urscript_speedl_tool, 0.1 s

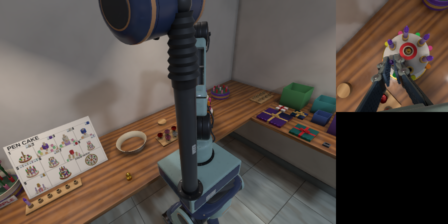R 147 551 1139, 0 89 46, 100 -1 4, 10. Base. Camera 773, -6 53 85, 99 11 0

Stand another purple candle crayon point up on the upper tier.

speedl(in_tool([0.000, 0.000, 0.000, 0.00, 0.00, 0.00]), a=5)
rq_move(255)
set_base([0.000, 0.000, 0.00])
